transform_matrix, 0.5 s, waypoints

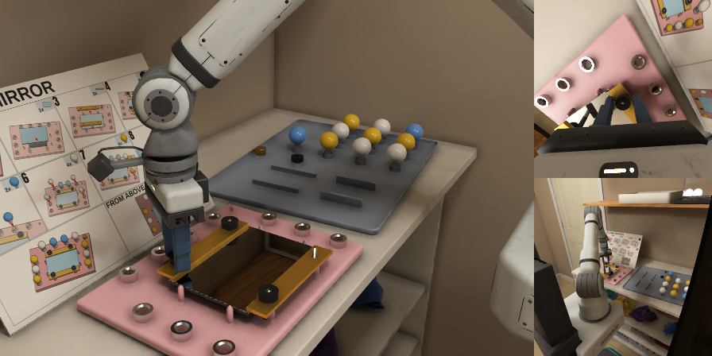R 540 372 59, 0 0 -100, 88 -48 0, 34. Base. Camera 59 841 475, 52 -74 -41, -82 -58 0
matrix: 0.480 0.877 0.001 0.540 0.877 -0.480 0.000 0.372 0.000 0.001 -1.000 0.059; gripper: 0.034
base: 0.000 0.000 0.000

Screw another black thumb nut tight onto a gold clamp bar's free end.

matrix: -0.604 0.797 0.000 0.540 0.797 0.604 0.000 0.372 0.000 0.000 -1.000 0.059
